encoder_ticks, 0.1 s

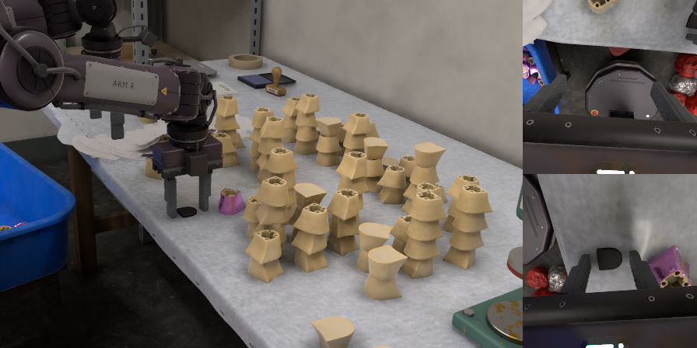R joints 26 -5 -26 51 -27 -75 -39, 514 -31 12, 0 0 -100, 100 0 0, 50. L joints -2 -5 -8 103 -25 -102 32, 425 125 133, 0 0 -100, 0 -100 0, 110. Torso joints 750. Camera 80 -965 527, 49 78 -40, 86 -51 4
2338,1996,1757,2632,1746,1198,1599,50,2024,1992,1961,3217,1765,884,2410,110,750

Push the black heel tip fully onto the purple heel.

2339,1995,1757,2631,1746,1198,1599,10,2024,1993,1961,3217,1765,884,2410,110,750
